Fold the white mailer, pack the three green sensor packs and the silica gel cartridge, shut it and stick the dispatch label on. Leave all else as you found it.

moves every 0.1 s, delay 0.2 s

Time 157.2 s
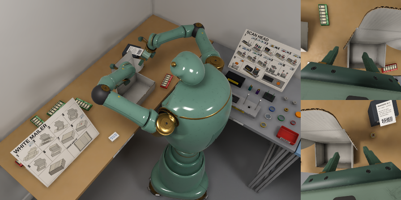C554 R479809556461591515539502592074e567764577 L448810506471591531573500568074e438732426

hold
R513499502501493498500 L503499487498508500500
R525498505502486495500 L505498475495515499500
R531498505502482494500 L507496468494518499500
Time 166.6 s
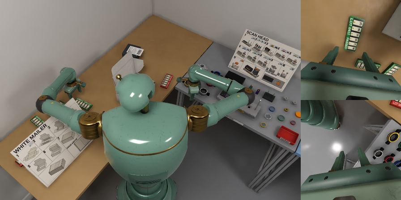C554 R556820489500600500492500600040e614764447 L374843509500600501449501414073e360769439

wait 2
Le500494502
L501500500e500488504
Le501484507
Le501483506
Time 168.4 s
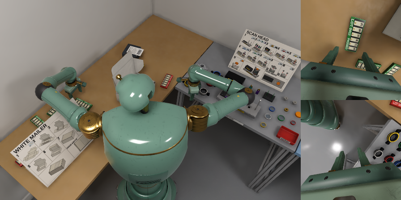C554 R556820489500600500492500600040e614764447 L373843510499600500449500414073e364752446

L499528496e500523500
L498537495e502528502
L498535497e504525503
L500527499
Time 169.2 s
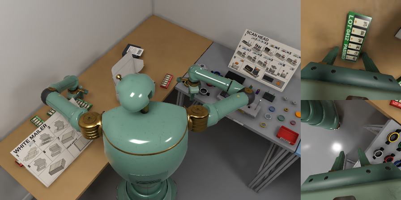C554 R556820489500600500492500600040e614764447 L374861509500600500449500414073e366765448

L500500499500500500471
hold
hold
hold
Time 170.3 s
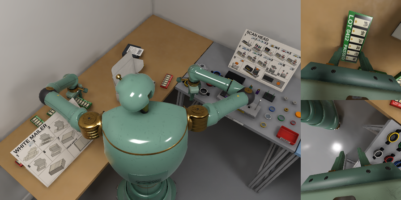C554 R556820489500600500492500600040e614764447 L374852509499600501450500413051e363759444

L531466484499483499500
L534471482500481499500
L535472482500481500500
L535472481499481500500
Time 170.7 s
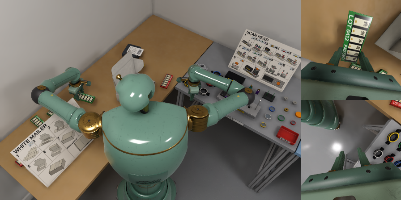C554 R556820489500600500492500600040e614764447 L384836503499600501470501405051e359750439

L535474482499481499500
L537479481499481499500e501491500
L539483480499481499500e503493503
L542489478499481500500e506494509
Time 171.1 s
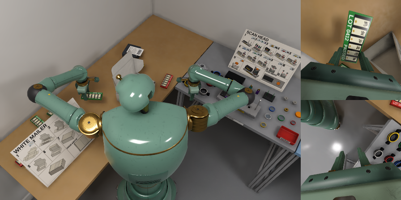C554 R556820489500600500492500600040e614764447 L398825495498600501497501400051e359745438

L544493478500481500500e510490513
L546499478500481499500
L548503476499481499500
L548504476499481499500
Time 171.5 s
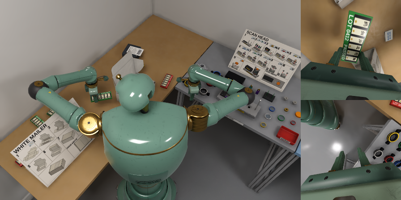C554 R556820489500600500492500600040e614765447 L415821485498600501524502403051e363741443

L548505477500481499500
L548505482500481499500
L548506489500481499500
L547509505500482499500
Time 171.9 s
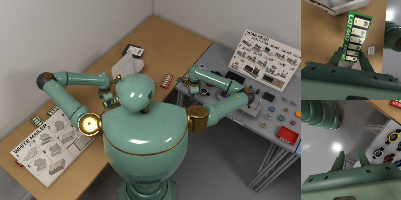C554 R556820489500600500492500600040e614765447 L435823475499600501550501413051e374737455

L544512521500483499500
L538513535500485499500
L532512543500488499500
L525512549501491499500
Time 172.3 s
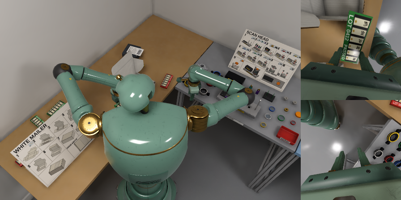C554 R556820489501600500492500600040e614765447 L453828479499600500570501429051e393739468

L520513552501493499500
L513513554501495500500
L506512554
L503511550
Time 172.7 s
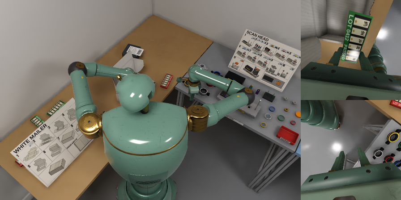C554 R556820489501600500492500600040e614765447 L464833499499600499579500438051e405747474

L501509542
L500506525
L499503510
hold
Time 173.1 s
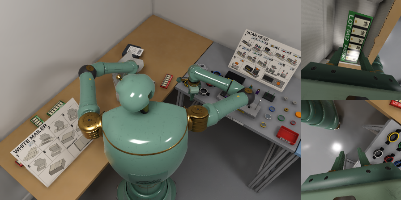C554 R556820489500600500492500600040e614765447 L466838517499600499579501439051e414755476

hold
hold
hold
L501516500
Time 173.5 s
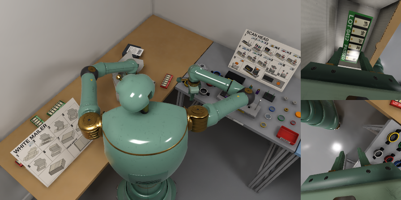C554 R556820489500600500492500600040e614765447 L466838518499600500579501439051e413755476

L502534501501499499500
L502544500
L501543500
L500535499
L500524499500500500515e510515498
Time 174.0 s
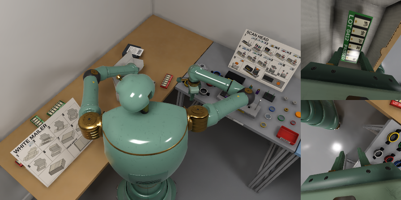C554 R556820489500600500492500600040e614765447 L467852519500600501580501440051e417766476

L500512500
hold
hold
hold
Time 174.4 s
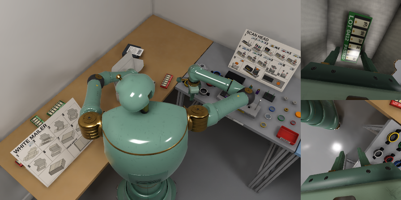C554 R556820489500600500492500600040e614764447 L467860519500600500580500440066e420771475

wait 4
L500500499
hold
hold
L499482499
L499463499
L500450500
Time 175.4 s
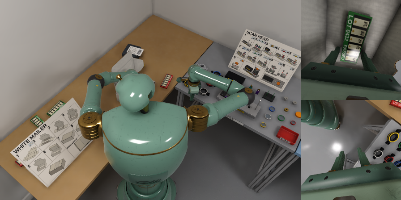C554 R556820489500600500492500600040e614764447 L467860519500600500580500440066e419769476

L501448496
L500455482
L499467465e479463495
L498477452e478467493
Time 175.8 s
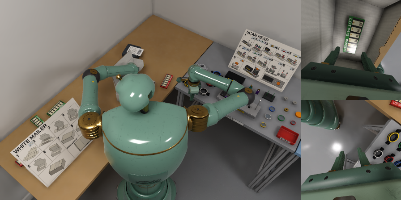C554 R556820489500600500492500600040e614764447 L467841517500600501580501440066e412755476

L496483446499500500505
L490486446
L482486448499500500504
L475486451
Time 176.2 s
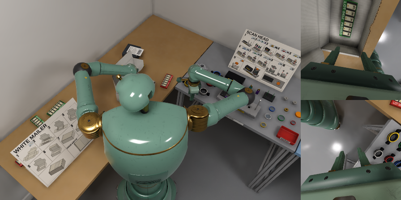C554 R556820489500600500492500600040e614764447 L465832498500600501580501440071e402743472

L469486454
L461486466
L453487480
L450489498499500501505
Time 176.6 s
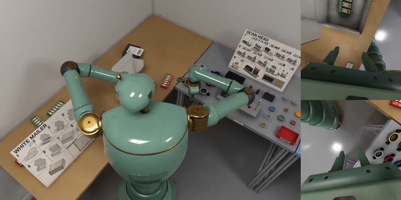C554 R556820489500600500492500600040e614764447 L453826479500600501580501440070e387736464

L449491513
L450491524
L451492527499499501497e472511474
L450493528e476515477
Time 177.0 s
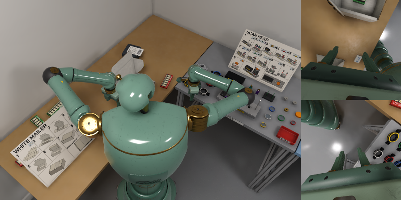C554 R556820489500600500492500600040e614764447 L433822481500600501580501440075e371736451

L450495527e482512481
L449497526e486506483
L449499523e489507486
L447501522e490507487
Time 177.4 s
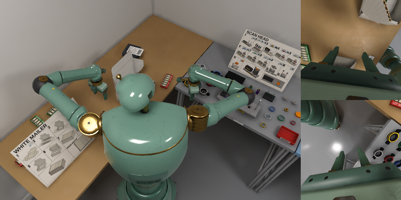C554 R556820489500600500492500600040e614764447 L413819493500600500580501440072e363741443

L447503520e493507491
L446505518501499501500
L446506515
L447509511
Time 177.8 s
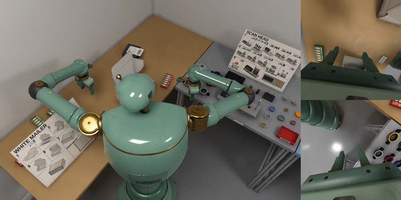C554 R556820489500600500492500600040e614764447 L392820502499600500580500440072e360744439

L446512505
L448517497500499501500
L449521489
L452523482501499501500
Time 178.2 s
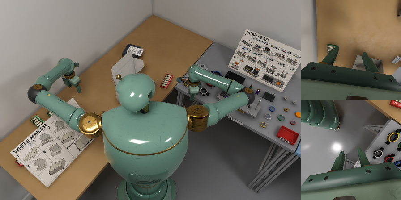C554 R556820489500600500492500600040e614764447 L370824507499600500581501441072e358749437

L454525478501499501500
L456526476
L458525476500499500500e495509489
L463522479
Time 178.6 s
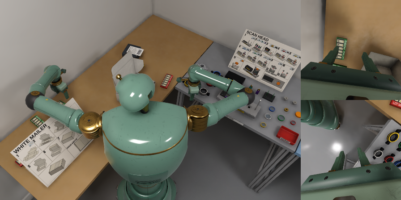C554 R556820489500600500492500600040e614764447 L350835500499600500581501442072e354755430

L470517483500499501500
L483511490
L494505496
hold
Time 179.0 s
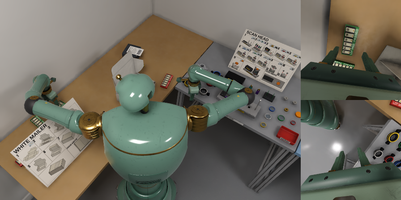C554 R556820489500600500492500600040e614764447 L336843492499600499582500443072e353758428

L500499500
hold
hold
L501513502500499500500
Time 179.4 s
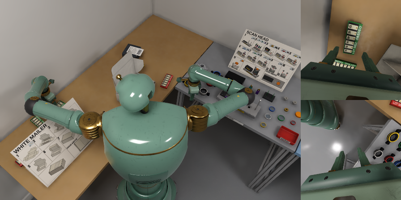C554 R556820489500600500492500600040e614764447 L335844492499600500582501443072e354758428

L501527505
L501535505500499500500
L500533503
L500527500501499500500
L500518500
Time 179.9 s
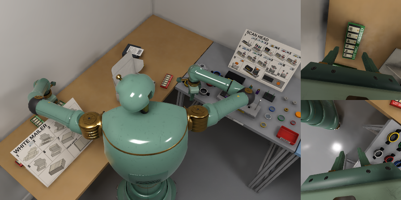C554 R556820489500600500492500600040e614764447 L336855494500600499583500444072e357765434

L501509500
hold
L500500499
L499499499500500500472
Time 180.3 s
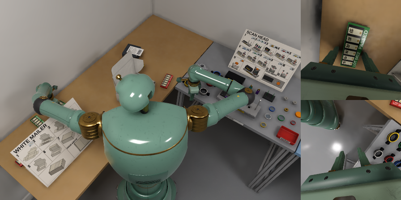C554 R556820489500600500492500600040e614764447 L336862494500600500583500445072e358768436

hold
hold
hold
hold
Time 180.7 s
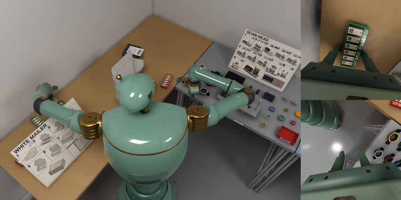C554 R556820489500600500492500600040e614764447 L336862494500600500583500445072e358768436

hold
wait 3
L500500500500500500490
hold
hold
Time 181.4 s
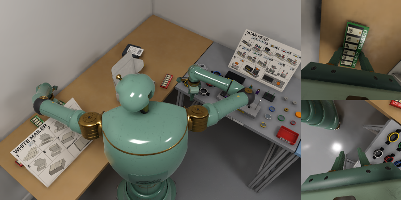C554 R556820489500600500492500600040e614764447 L336862494500600500583500445051e358768436

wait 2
L500482500
L502463501e491475488
L509452504
L519452508
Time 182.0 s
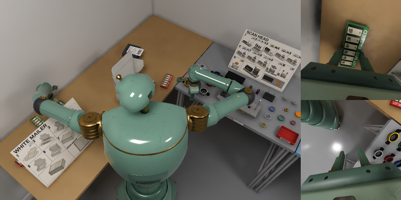C554 R556820490500600500492500600040e614764447 L336857494500600500583500445051e356764433

L530458515500501500500
L538465520
L542469522499502500500
L544470521
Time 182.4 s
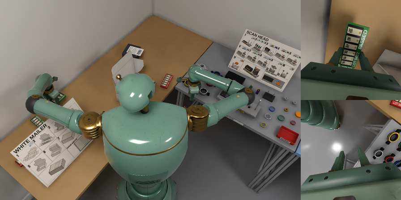C554 R556820489500600500492500600040e614764447 L345839498499600501583502444051e355755431

L545472518500501499500e507484513
L547473514500501499500e508482514
L549477508
L552481501500502500500
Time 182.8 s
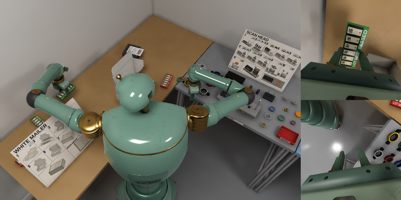C554 R556820489500600500492500600040e614764447 L363827506498600501582502443051e358749436

L552487492
L553491485500501499500
L553494481
L552496479500501499500e505490505
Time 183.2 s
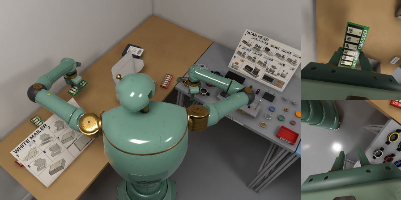C554 R556820489500600500492500600040e614764447 L384820504498600501581503441051e359744438

L552498477
L551500475
L549502474
L549504471
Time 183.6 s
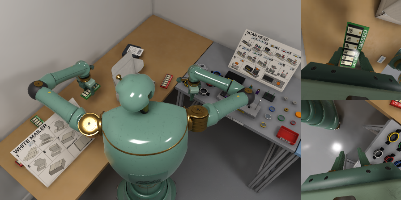C554 R556820489500600500492500600040e614764447 L405819495498600501581503441051e362741441

L548505470
L548506470499501499500
L548507470
L547508472
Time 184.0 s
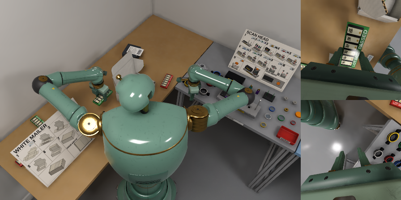C554 R556820489500600500492500600040e614764447 L424821483498600501580502441051e368738449

L549509480
L551511493500500498500
L546512514
L539513531
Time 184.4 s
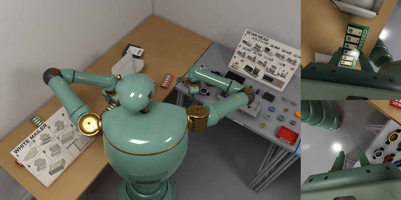C554 R556820489501600500492500600040e614764447 L444825473498600501580502440051e383738462

L532512543
L527512547
L522512551
L516512553501500500500
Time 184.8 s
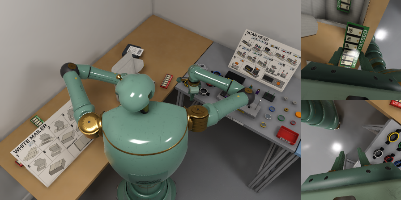C554 R556820489501600500492500600040e614764447 L460830485499600500580500440051e398744471

L510511555
L505511554
L502510549
L501509541
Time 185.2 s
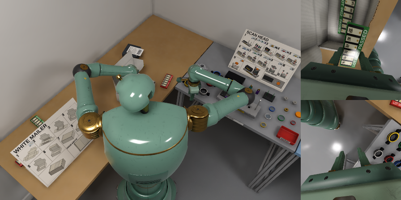C554 R556820489500600500492500600040e614764447 L467835507499600500580500440051e409752475

L500505525
L499503510
hold
hold
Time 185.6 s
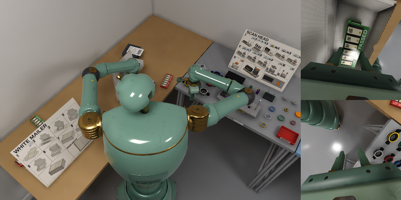C554 R556820490500600500492500600040e614764447 L468838521499600500580501440051e415758476

hold
hold
L500515500
L500530500
